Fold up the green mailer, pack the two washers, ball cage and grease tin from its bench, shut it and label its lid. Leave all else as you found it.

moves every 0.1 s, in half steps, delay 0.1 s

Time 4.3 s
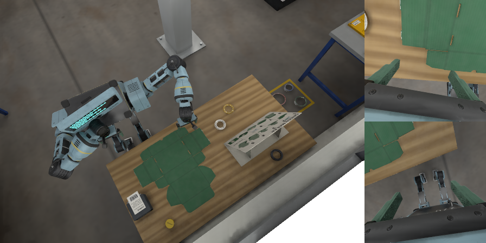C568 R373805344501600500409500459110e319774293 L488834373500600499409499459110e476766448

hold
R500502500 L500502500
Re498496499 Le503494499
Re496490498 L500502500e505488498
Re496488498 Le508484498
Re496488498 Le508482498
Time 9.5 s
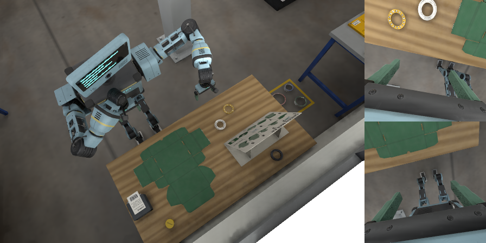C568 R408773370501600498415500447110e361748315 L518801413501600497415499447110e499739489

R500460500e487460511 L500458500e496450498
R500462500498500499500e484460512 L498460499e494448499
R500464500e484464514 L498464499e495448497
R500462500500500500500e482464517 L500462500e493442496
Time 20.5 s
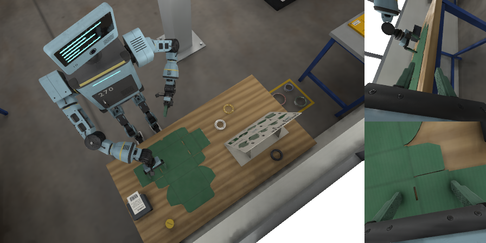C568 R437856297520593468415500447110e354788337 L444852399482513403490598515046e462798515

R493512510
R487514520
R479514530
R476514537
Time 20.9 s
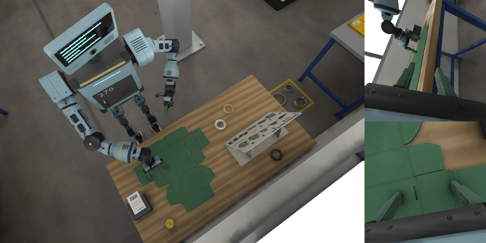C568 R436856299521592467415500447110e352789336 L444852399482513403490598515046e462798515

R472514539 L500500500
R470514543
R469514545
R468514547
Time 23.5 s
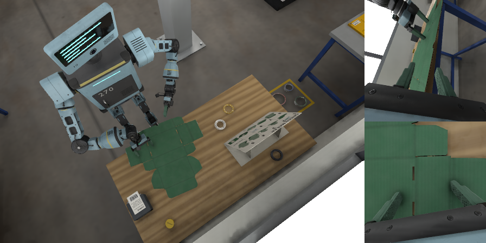C568 R412856336522592468418500443110e326800335 L444852399482513403490598515046e462798515

R494510494502484501500
R494510494502484501500
R494510494500484500500
R494510494500484500500
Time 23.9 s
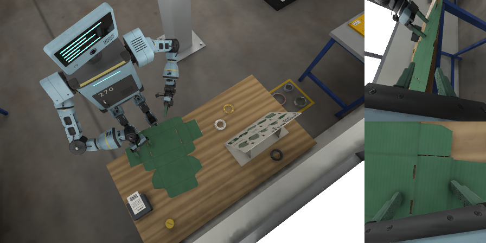C568 R412856336524593471425499434110e324798333 L444852399482513403490598515046e462798515

R493510496502484501500
R493510496502486501500
R495510497500490500500
R495510497500494500500
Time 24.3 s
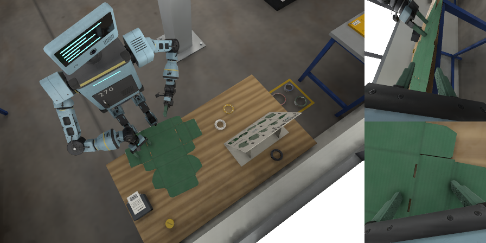C568 R411856335527593474432499427110e322797332 L444852399482513403490598515046e462798515

hold
hold
R487470502504504502500 L518500496501500498500
R481432506510510503500 L532502492503500495500e524492490
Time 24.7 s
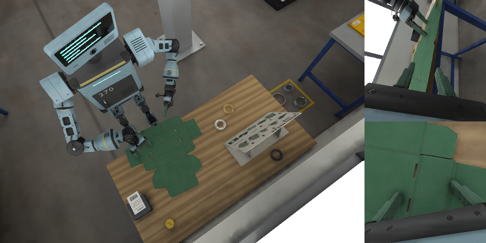C568 R410856335527593474432499426110e321797332 L444852399482513403490598515046e462798515

R495426488521526502500 L520504475e516506479
R510446469531544505500 L499508459e500526470
R517452459537552506500 L492508448e493532467
R517456459537552506500 L491512450e493532467
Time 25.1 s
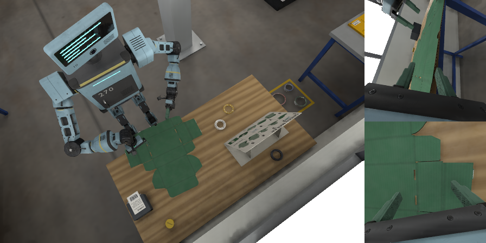C568 R410841331519598489414511451110e323792328 L447853391482514403492598516046e464802509

R519450460536552505500 L493506458e494526469
R517460468536548505500 L494508469e496520478
R512470477521528502500 L496502482e499510486
R503494495508508502500
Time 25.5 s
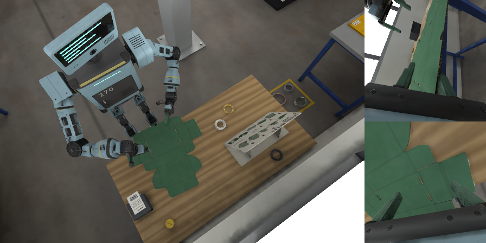C568 R414831324516599506403516483110e328789327 L446854384482514403493598516046e463806504

hold
hold
hold
hold
R499502497
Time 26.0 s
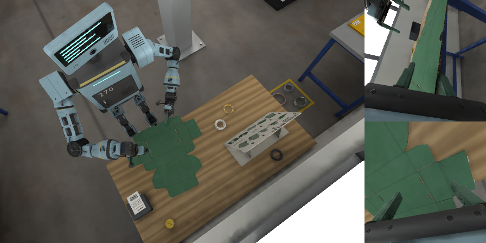C568 R414831324515599507403516484110e329789327 L446854384482514403493598516046e463806503

hold
hold
hold
R500502500500500500460 L500500500500500500460
R500500500500500500460 L500500500500500500460
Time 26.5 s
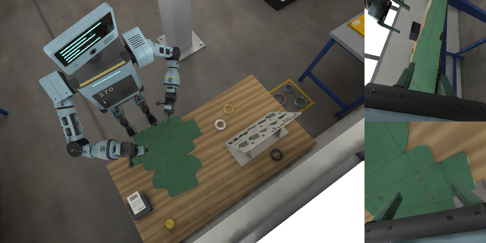C568 R414831323515599507403516484110e329789327 L446854384482515403493598516046e463806503

R500500500500500500460 L500500500500500500462
R500500500500500500460
R500502500500500500470
L500502500
